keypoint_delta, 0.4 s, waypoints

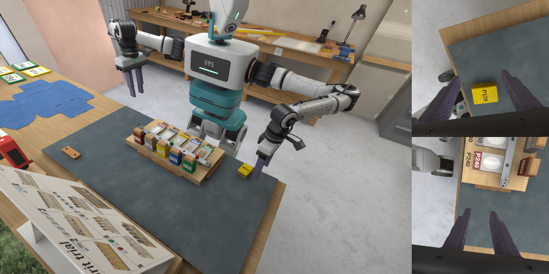R -281 461 820, 1 100 -1, -53 0 -85, 37. L 267 587 503, -1 100 0, -63 -1 -77, 80. Base. Camera 1512, 5 65 76, 100 -8 0

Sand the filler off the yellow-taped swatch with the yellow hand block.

R500500500 L481502512502500500502500500 B500500500
